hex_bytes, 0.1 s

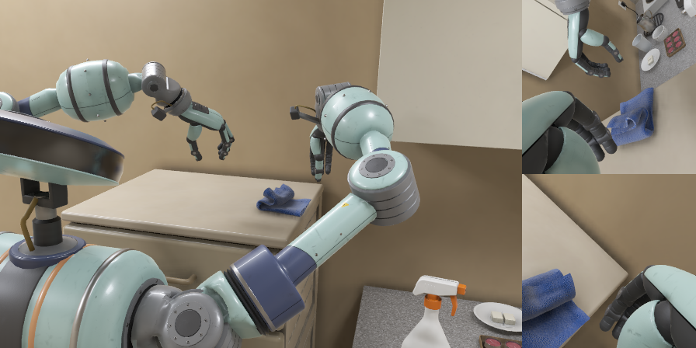R 139 278 1137, 0 100 5, 1 -5 100, 28, tips 15 25 125, 21 68 126, 4 68 125, -12 69 121. L -114 237 1126, 1 92 39, -98 9 -18, 38, tips 15 -20 124, 21 -73 126, 4 -74 126, -12 -74 122. Camera 1617, 0 24 97, 100 -2 0

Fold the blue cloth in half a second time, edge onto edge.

83C83C83F8027FE838A947FE7D980080082880080082680D80082680080E84282A7ED8507E09AD800800800800800800800800800800800800
